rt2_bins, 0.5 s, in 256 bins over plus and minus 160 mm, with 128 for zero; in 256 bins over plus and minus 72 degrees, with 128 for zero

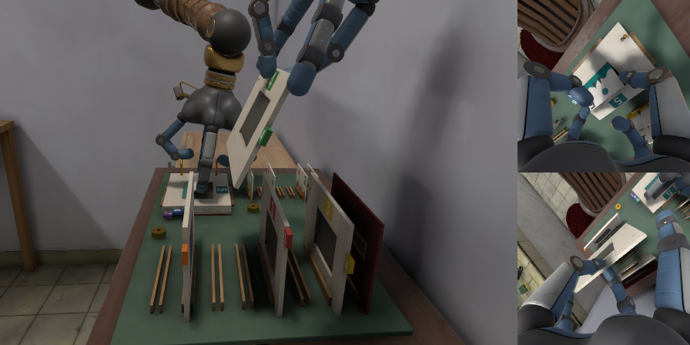R 695 -172 1182, -42 0 -91, 91 0 -42, 0, tips 0 -10 177, 121 0 176, 0 9 178, -116 0 177. L 600 106 947, -17 -1 -98, 0 100 -1, 85, tips 0 51 180, 34 0 132, -1 -53 180, -35 0 132. Base. Camera 613 -627 1217, 13 93 -34, 99 -12 5

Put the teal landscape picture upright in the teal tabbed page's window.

0 128 128 128 128 128 128 255 128 128 128 128 128 128 128 128 128 128 128 128 131 128 117 128 117 128 163 128 128 128 128 128 128 128 128 128 128 128 128 128 128 128
